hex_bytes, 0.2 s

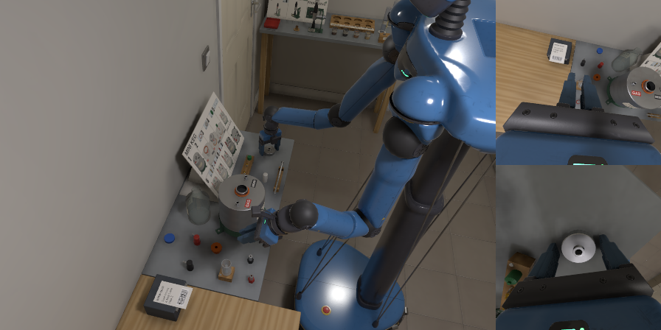R 133 1340 1359, 0 100 0, 90 0 45, 74. L 11 993 641, -69 71 15, 21 0 98, 15. Base. Camera 1355, 2 73 68, 100 -2 0

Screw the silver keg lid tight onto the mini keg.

800800800800800800A36800800800800800800D87800800800
